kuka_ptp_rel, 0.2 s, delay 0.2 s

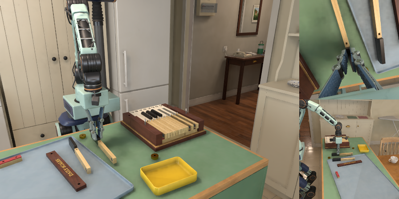R joints 21 20 8 109 -3 52 -11, 463 -112 52, -1 0 -100, -1 -100 0, 10. Torso joints 303. Base. Camera 1254 -379 472, -79 52 -32, 55 84 0

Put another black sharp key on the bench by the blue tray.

PTP_REL {A1 -0.06, A2 0.19, A3 -0.01, A4 -0.01, A5 -0.04, A6 -0.15, A7 0.08}
GRIP(0.4)
